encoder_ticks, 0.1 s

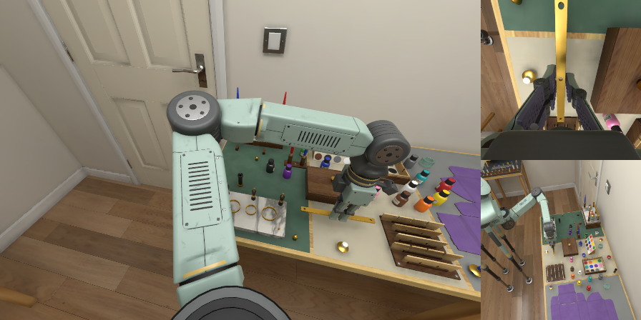R joints -12 109 87 119 72 83 2, 502 -318 73, 0 0 -100, 95 -31 0, 14. Torso joints 571. Base. Camera 239 -10 546, 73 -8 -68, -11 -99 0
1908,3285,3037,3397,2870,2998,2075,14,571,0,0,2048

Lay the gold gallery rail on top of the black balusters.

1825,3299,2987,3411,2835,3030,2131,0,571,0,0,2048
